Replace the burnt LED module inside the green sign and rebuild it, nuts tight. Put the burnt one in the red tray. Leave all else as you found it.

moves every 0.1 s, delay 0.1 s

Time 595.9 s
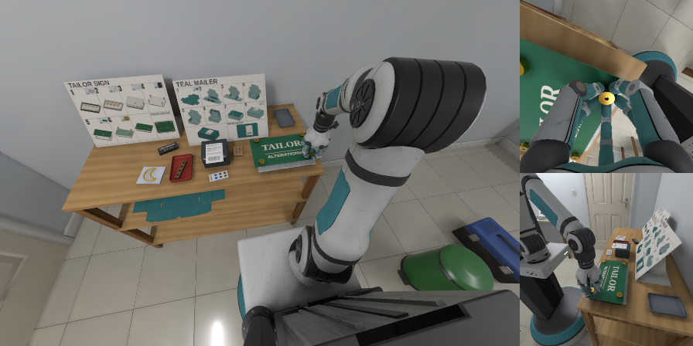C555 R559648384500600501461501408023t500480648i519494648m512516648r489515648l482495648e544530298 E489555

R500500499500541500500t500506497i494502497m497496497r504495497l505501497
R500500499500549500500t500510496i490504494m494493495r506492494l509502494
R501500499500551500500t500513495i486506492m492490493r508489493l513503492
R500500499500551500500r507489493
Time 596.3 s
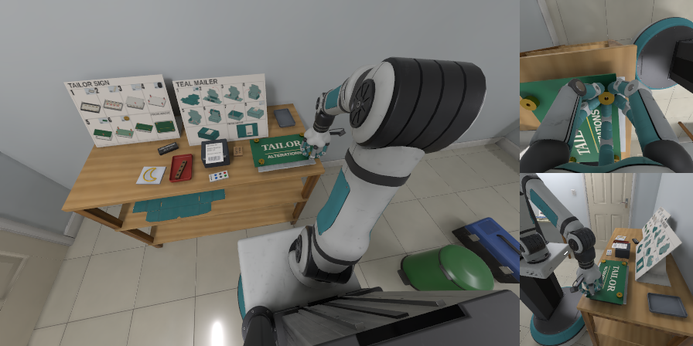C555 R559648384501600501417501444021t500481647i518493647m512515647r490515647l482495647e544531299 E489555

R500499499500551500500t500510495l513502493
R500499499500551501500i488506493r507488493
R500499499500551501500l513501493
R500499499500552500500
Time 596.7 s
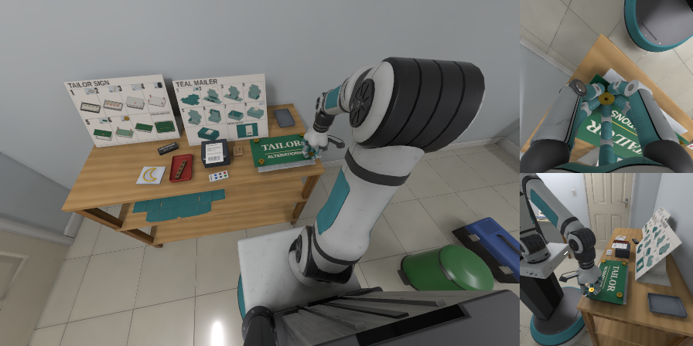C555 R559648384500600500402500517021t500482647i517494647m511515647r490514647l483495647e544531299 E489555

R500499499500552500500
R500499499500553500500
R500499499500554500500
R500499499500554500500
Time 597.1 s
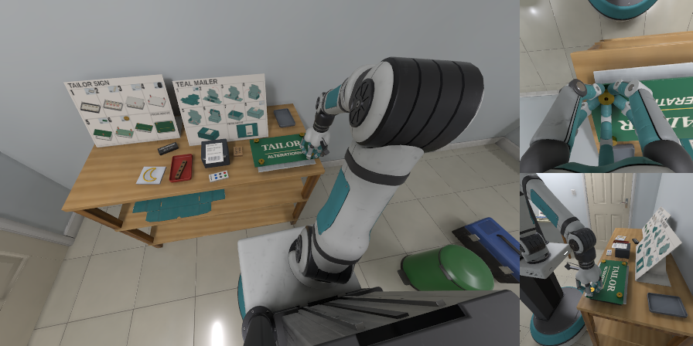C555 R559648384501600500443501582021t500482647i517494647m511515647r489514647l483495647e544531299 E489555

R500499499500553500500
R500499499500553500500
R500499499500553500500
R500499499501554501500
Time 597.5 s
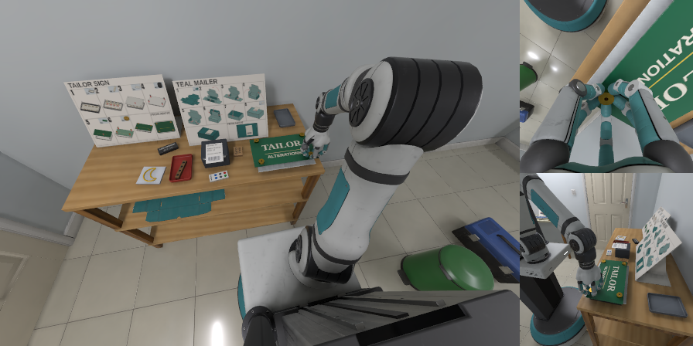C555 R559648384501600499520501598021t500482647i517494647m511515647r489514647l483495647e544531300 E489555

R500499499501554500500t500510496m492491494l514501493
R500499499500553500500
R500499499500553500500
R500500499500554500500
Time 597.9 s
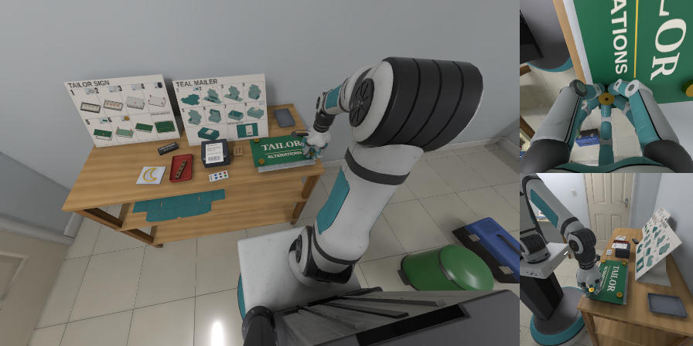C555 R559648384500600499584501554021t500482647i517494647m511515647r489514647l483495647e544531299 E489555

R500500499500554500500
R500500499501553500500t500509495i488504494m493490494r508490493l511504494
R500499499501553500500
R500499499500552500500
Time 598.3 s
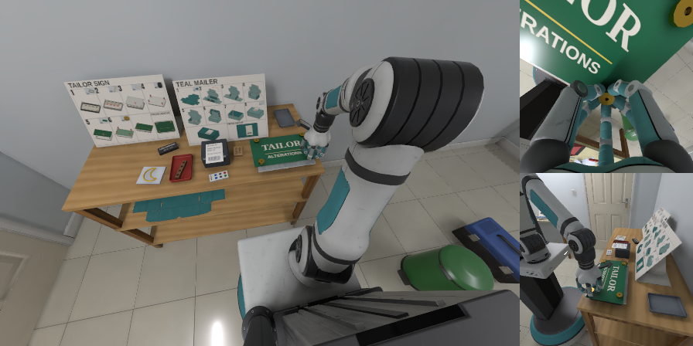C555 R559648384500600500594500467020t500483647i517494647m511515647r490514647l483496646e544531299 E489555

R500500499500551500500l512502494
R500500499500551500500
R500500499500551500500
R500500499500551500500
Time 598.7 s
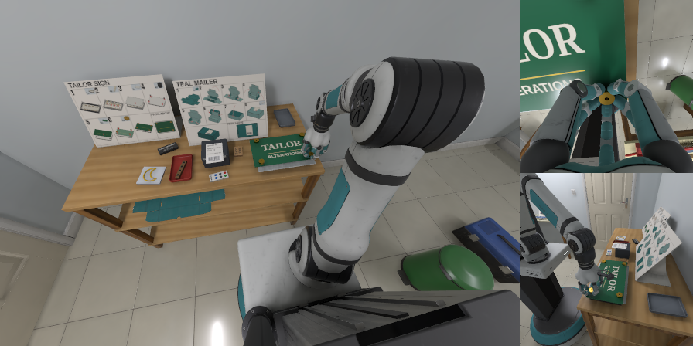C555 R559648384500600500545500411020t500482647i517494647m511515647r490515647l483496646e544531299 E489555

R500500499500549500500i487507493r506488493l513501494
R500500499500532500500
R500500499500512500500
hold
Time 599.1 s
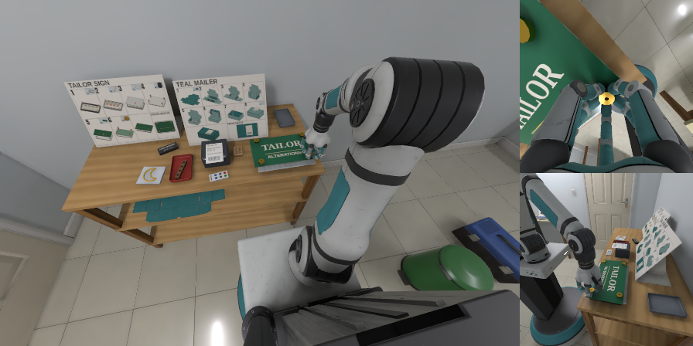C555 R559648384500600500499500400020t500482647i517494647m511515647r489514647l483495647e544531299 E489555

hold
Rt500506497i493504496m496494496r504493496l507501496
R500500499500499500500t500501500i499500500m500499500r500499500l501500500
R500500499500498500500t500499500i501500500m500501500r500501500l499500500
R500500499500495500500r499502500
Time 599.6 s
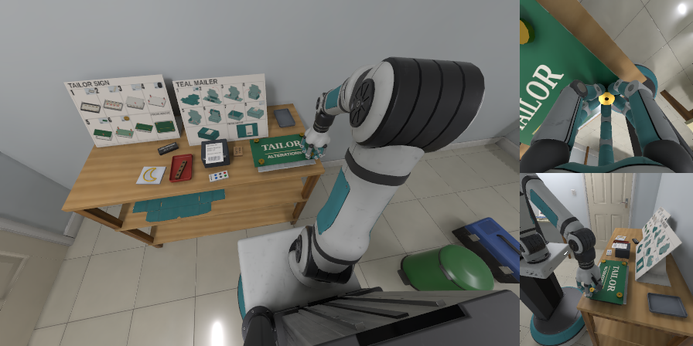C555 R559648384500600500500500400019t500483647i517494647m510515646r489513646l484495646e544531299 E489555

R501500499500477500500t500497500i502499500m502502500l497499500
R501500499500459501500t500496500i503499500m502503500r498503500l496499500
R500500499500450501500t500494500i506498500m504505500r496505500l494497500
R500500499500448500500t500494500r496505500l494498500
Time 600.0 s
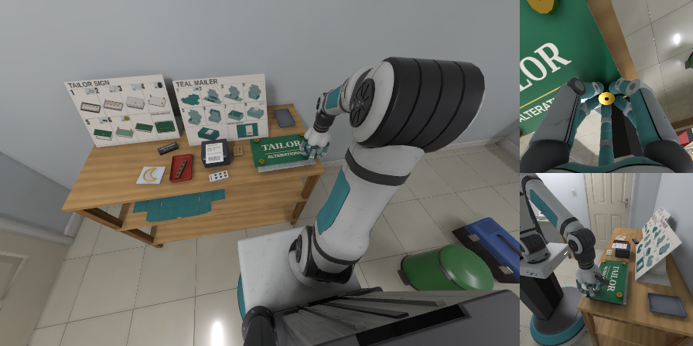C555 R559649383499600500549500413028t500478647i521493647m513518647r487517647l479494646e544531299 E489555

R500500499500448500500l496498500
R501499499500449500500t500498500i502499500r499502500
R501499500500449500500
R500500500500448500500
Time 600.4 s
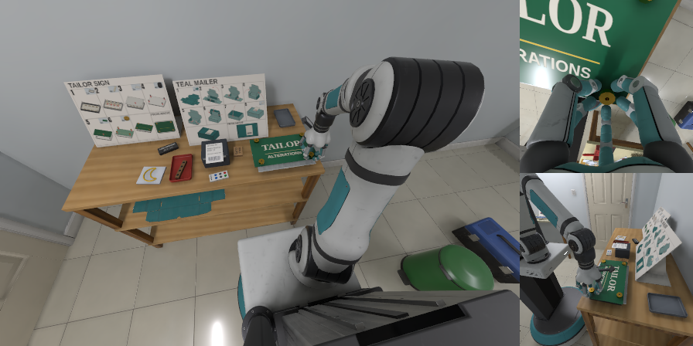C555 R559648383500600500596500473036t500474647i524492647m515521647r485521646l475492646e544531299 E489555

R500500499500448500500
R501499499500448500500
R501499499500448501500
R501500499500449501500
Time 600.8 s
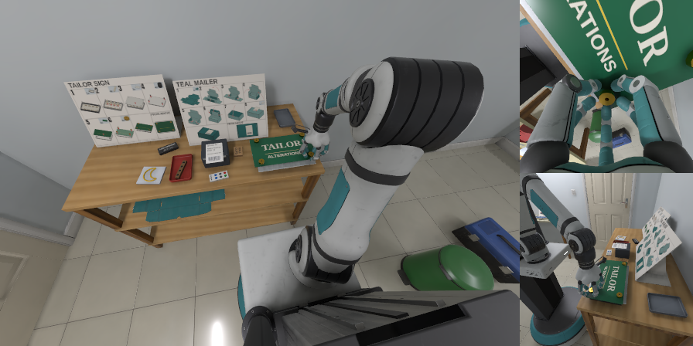C555 R559648383500600499587501549036t500474647i525492647m515521647r485521646l475492646e544531299 E489555

R500500500500449500500
R500499500500452500500
R500499499500470500500
R501499499500489500500
